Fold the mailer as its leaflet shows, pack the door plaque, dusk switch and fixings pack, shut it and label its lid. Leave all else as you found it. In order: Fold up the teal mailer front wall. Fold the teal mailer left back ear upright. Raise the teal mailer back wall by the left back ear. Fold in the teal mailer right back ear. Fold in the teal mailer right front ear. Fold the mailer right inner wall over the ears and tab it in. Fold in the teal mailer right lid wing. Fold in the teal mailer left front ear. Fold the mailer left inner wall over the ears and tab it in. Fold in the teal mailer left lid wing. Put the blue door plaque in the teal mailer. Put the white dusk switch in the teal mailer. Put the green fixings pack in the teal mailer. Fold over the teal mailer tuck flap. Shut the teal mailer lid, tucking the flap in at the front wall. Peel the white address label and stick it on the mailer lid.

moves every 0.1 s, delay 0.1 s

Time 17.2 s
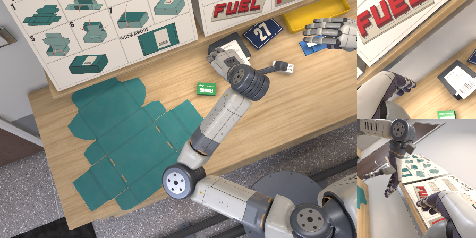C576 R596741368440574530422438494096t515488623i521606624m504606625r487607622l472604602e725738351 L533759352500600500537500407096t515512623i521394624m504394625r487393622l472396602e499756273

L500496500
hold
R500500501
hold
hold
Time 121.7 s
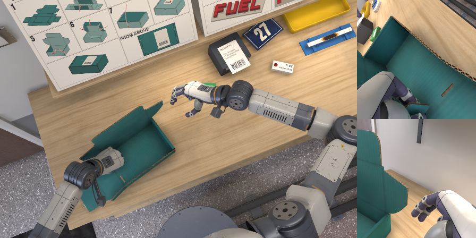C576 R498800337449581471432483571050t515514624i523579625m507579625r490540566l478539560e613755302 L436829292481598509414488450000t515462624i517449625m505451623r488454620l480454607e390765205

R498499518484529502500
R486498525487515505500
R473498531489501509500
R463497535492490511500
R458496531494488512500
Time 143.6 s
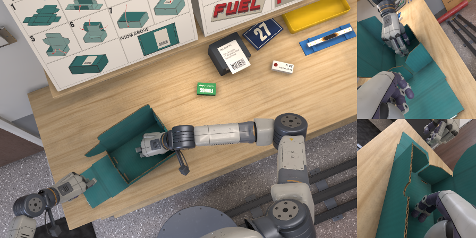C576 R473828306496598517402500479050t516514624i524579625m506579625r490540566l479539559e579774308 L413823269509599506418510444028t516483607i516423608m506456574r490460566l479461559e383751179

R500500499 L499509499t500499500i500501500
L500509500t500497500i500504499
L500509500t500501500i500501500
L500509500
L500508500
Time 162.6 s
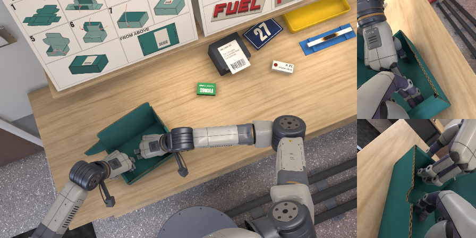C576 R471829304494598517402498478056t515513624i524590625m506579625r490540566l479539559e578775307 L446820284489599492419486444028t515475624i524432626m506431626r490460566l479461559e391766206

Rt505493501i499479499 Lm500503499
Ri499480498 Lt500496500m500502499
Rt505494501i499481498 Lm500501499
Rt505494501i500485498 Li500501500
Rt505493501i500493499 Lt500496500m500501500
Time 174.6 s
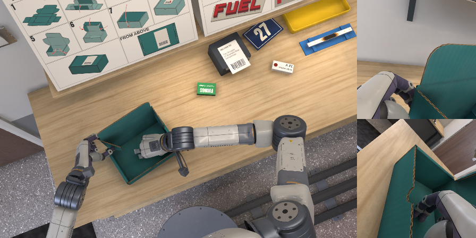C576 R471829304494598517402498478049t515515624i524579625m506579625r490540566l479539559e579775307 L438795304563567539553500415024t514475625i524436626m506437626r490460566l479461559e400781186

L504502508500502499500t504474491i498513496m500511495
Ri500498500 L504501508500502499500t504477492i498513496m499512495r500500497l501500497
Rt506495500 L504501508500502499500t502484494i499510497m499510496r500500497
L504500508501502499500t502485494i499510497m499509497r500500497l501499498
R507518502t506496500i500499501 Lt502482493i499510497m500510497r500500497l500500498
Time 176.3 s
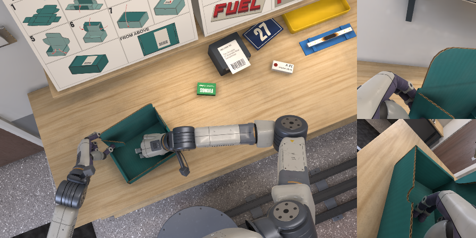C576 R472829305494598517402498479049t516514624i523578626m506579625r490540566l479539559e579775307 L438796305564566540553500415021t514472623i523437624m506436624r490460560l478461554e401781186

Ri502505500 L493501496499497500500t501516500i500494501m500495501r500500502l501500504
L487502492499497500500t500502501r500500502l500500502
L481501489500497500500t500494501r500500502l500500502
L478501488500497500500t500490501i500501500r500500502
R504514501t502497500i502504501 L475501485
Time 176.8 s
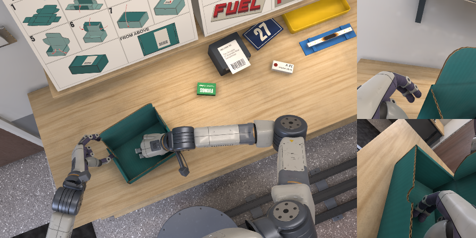C576 R472829305495598517402499479049t516515624i524579625m506579625r490540566l479539559e579775307 L433796301561566544558500418058t515493624i523420626m506420625r491460564l479461559e399779180

R504504501500500499500 L466501477498501503500r500500502
R503492501500499500500 L458501469496504506500
R501480501t500498500 L455499465496506507500
R501467498500500501500t498501500i500499500 L455499462496506506500
R506456490498502500500i498497500 L455499462496506506500
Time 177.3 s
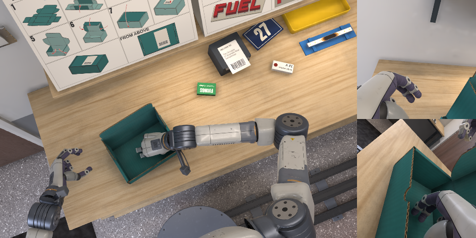C576 R473825305495598517402499478053t518513624i525583626m506579625r490540566l479539559e580773308 L415796288558571539555501417050t515486625i523421625m506420625r491460566l479461560e390762166

R511447485497505499500t498502500 L455499463496505507500
R515444485494508499500t499501500 L455499463496505507500
R521451492493509498500 L455500463495506507500
R536470507493509498500 L455500463495506507500
R549489521494508498500 L461499467496505506500
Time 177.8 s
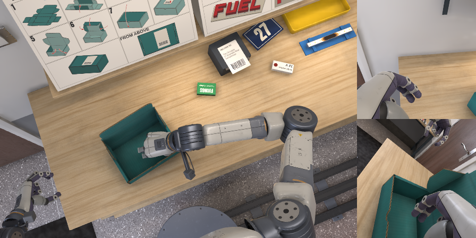C576 R479801299497599511401498488050t515514624i524580626m506579625r490540566l479539559e584766312 L392796269552580529547500412050t515486625i523421625m506420625r491460566l479461560e385736154

R556504529494506499500 L477499480
R555511532495505499500
R551518534496505499500 L500500500500501500500
R543520531497505499500
R525514518
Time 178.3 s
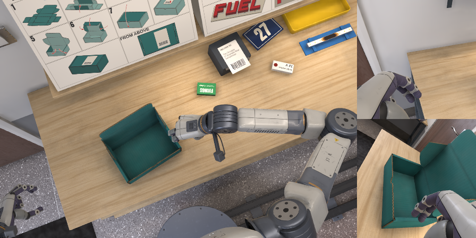C576 R504801313499600502400499499050t515514624i523580626m506579625r490540566l479539559e610753305 L382795260549584523543500410050t515486625i523421625m506420625r491460566l479461560e385726152

R509506506
hold
hold
hold
R500500500
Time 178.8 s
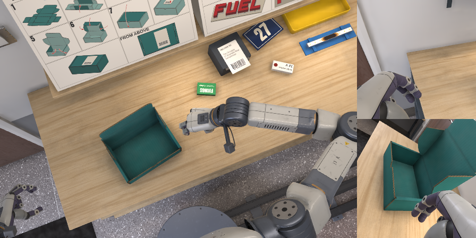C576 R511805317500600501400500501050t515514624i523580626m506579625r490540566l479539559e615749302 L382795260549584523543500410050t515486625i523421625m506420625r491460566l479461560e385726152

L501500499
L501499498
hold
hold
hold
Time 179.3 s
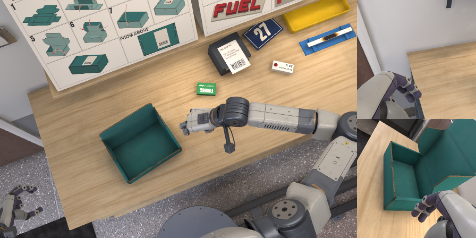C576 R511805317500600501400500501050t515514624i523580626m506579625r490540566l479539559e615749302 L382795260549584523543500410050t515486625i523421625m506420625r491460566l479461560e385725152

hold
Rt500495501i499506501m500492497
Rt500485501i496516501m499477482
Rt500478499i495522498m500468464
Rt500479498i494519497m500476458
Ri495510497m501488471
hold
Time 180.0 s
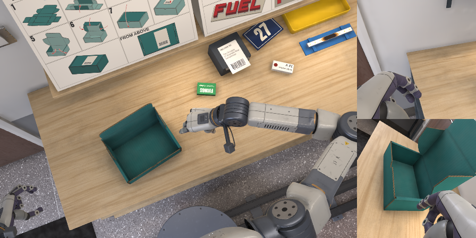C576 R511805317500600501400500501069t515491624i518604624m506546585r490540566l479539559e615749302 L382795259549584523543500410050t515486625i523421625m506420625r491460566l479461560e385725152

Rm501498493
Rm500500495
hold
Rm500500499 B500495501
B498483504
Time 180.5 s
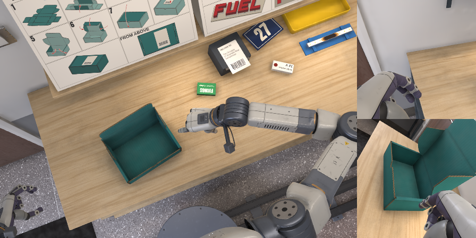C576 R511805317500600501400500501071t515488623i515605624m506544574r490540566l479539559e615749302 L382795260549584523543500410050t515486625i523421625m506420625r491460566l479461560e385725152

L502500501 B496469507
B494456509
B492447511
B492443512
B492444512
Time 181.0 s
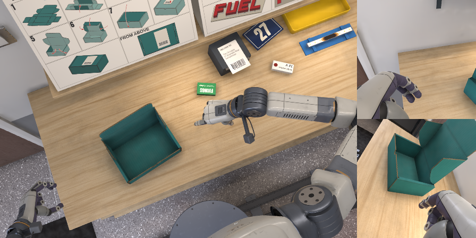C576 R528805325500600501400500498071t515488623i515605624m506543574r490540566l479539559e629750312 L401795263548584525546500411050t515486625i523421625m506420625r491460566l479461560e404725155

B491449511
B492458509
B495470507
B497484504
hold
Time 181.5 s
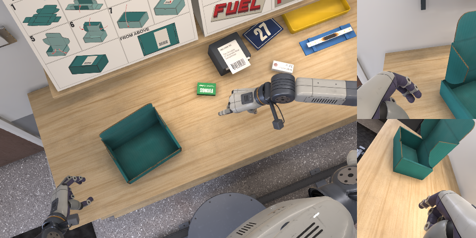C576 R546805333499600500400499495071t515488623i515605624m506543574r490540566l479539559e649749325 L422795267547584527549500413050t515486625i523421625m506420625r491460566l479461560e430725160

R496500499500500499500
hold
hold
R502500501
hold
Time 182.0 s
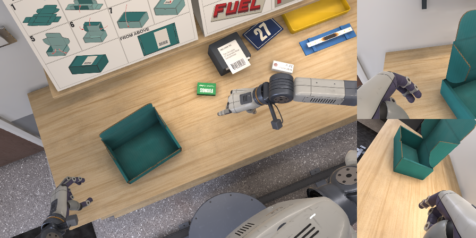C576 R545805333500600500400500495071t515488623i515605624m506543574r490540566l479539559e650750325 L421795267548584527549500413050t515486625i523421625m506420625r491460566l479461560e431725160

hold
hold
hold
hold
hold
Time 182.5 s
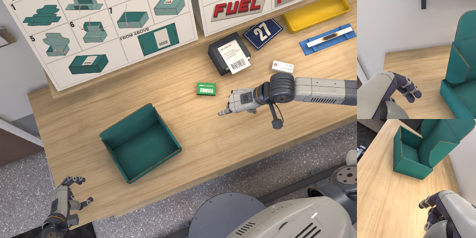C576 R545805333500600500400500495071t515488623i515605624m506543574r490540566l479539559e650750325 L421795267548584527549500413050t515486625i523421625m506420625r491460566l479461560e431725160

hold
hold
hold
hold
hold
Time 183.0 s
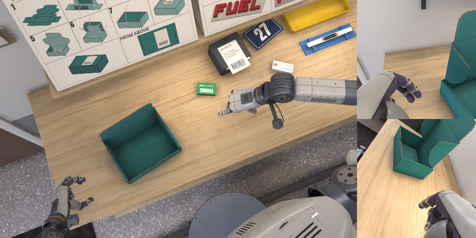C576 R545805333500600500400500495071t515488623i515605624m506543574r490540566l479539559e650750325 L421795267547584527549500413050t515486625i523421625m506420625r491460566l479461560e431725160

hold
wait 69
R515497516500510500500
R530494533500520500500
R539490542500525500500
R538489542500524500500
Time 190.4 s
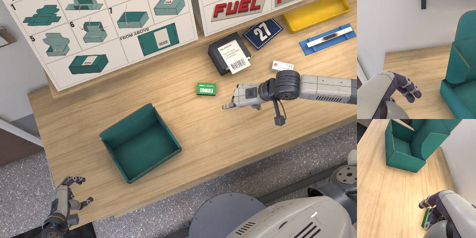C576 R551804339500600500400500508071t515488623i515605624m506543574r490540566l479539559e655745323 L421795267548584527549500413050t515486625i523421625m506420625r491460566l479461560e431725160

R537490544500522500500
R536495545500521500500
R535501545500519500500
R534507546500518500500
R531514547500516500500
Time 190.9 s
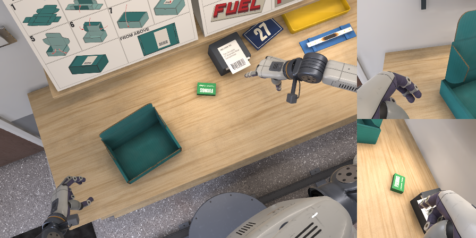C576 R569800361500600500410500544071t515488623i515605624m506543574r490540566l479539559e664733318 L421795267548584527549500413050t515486625i523421625m506420625r491460566l479461560e431725160

R526518549500514500500
R519521550500512499500
R514521551501511499500
R508521552501510500500
R503520553501509500500
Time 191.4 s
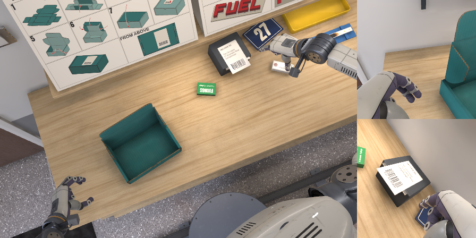C576 R581809386500600499423501564071t515488623i515605624m506543574r490540566l479539559e660739320 L421795267547584527549500413050t515486625i523421625m506420625r491460566l479461560e431725160

R497519554501507499500e464528521
R492518555501507499500e457525524
R487516555501506500500
R485513551501505500500
R489507533
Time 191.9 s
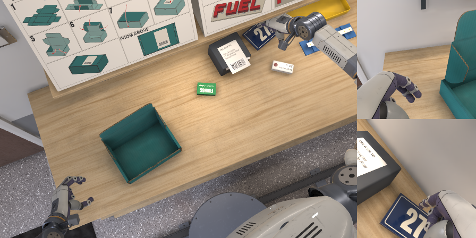C576 R580818413500600499433500574071t515488623i515605624m506543574r490540566l479539559e642752330 L421795267547584526549500413050t515486625i523421625m506420625r491460566l479461560e431725160

R494502513501501499500
hold
R500499499
hold
hold
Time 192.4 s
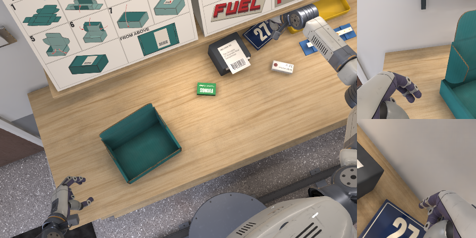C576 R577820421500600500435500576071t515488623i515605624m506543574r490540566l479539559e632755334 L421795267547584527549500413050t515486625i523421625m506420625r491460566l479461560e431725160

hold
hold
hold
hold
hold
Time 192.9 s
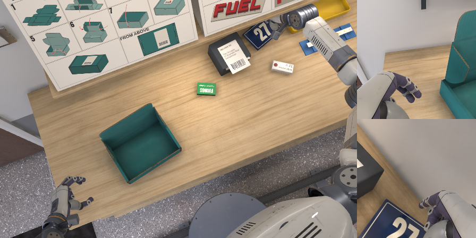C576 R577820421500600500435500576071t515488623i515605624m506543574r490540566l479539559e632755334 L421795267547584527549500413050t515486625i523421625m506420625r491460566l479461560e431725160

hold
hold
R501507500500501500500
R501514500
R501517500
R500515501
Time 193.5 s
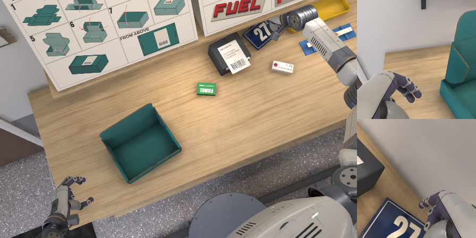C576 R578823421500600500435500576071t515488623i515605624m506543574r490540566l479539559e631756334 L421795267547584527549500413050t515486625i523421625m506420625r491460566l479461560e431725160

R500514500
R500513500
R500508500
hold
R500500500
